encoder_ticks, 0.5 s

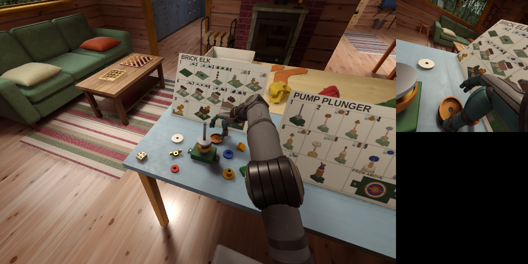R joints -43 44 -36 68 66 61 -49, 541 313 834, -23 20 -95, 67 75 0, 69, tips 13 -2 105, 20 80 105, 5 80 106. Torso joints 365. Base. Head 22 44. Camera 16 190 1341, 67 27 -69, 37 -93 0
1555,2548,1638,2819,2796,2738,1491,69,13,-2,105,20,80,105,5,80,106,365,0,0,2048,2298,2548

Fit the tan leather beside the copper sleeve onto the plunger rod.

1558,2561,1655,2844,2812,2708,1459,69,13,-2,105,20,80,105,5,80,106,365,0,0,2048,2299,2548
